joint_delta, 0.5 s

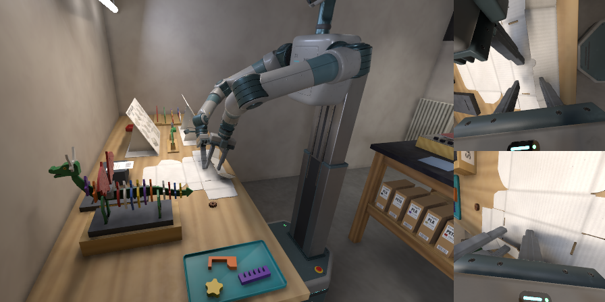R joints 54 38 -88 89 -94 42 -139, 562 -95 897, 3 56 -83, 1 -83 -56, 0. L joints 78 6 -122 100 51 -66 20, 531 -33 929, 31 0 -95, -95 2 -31, 54. Torso joints 939. Base. Camera 787 982 1478, -28 -87 -40, -96 29 4

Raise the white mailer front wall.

R498497496502504506503500 L536511515616489425584501 T497 B500500499
